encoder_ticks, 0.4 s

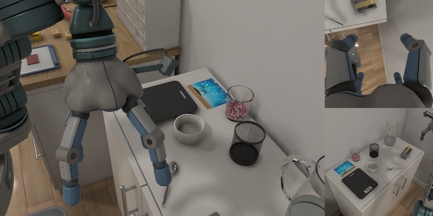R joints -26 93 28 34 -65 104 141, 399 -333 329, -5 -42 -91, -81 -51 28, 149, tips 0 -84 158, 84 0 158, 0 85 158, -84 0 158. Torso joints 497. Camera 344 -627 709, 30 67 -68, 92 -40 1
1748,3105,2370,2438,1304,3228,3655,149,0,-84,158,84,0,158,0,85,158,-84,0,158,497

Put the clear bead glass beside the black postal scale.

1672,3099,2403,2437,1317,3181,3723,117,0,-65,157,67,0,157,0,67,157,-67,0,157,497
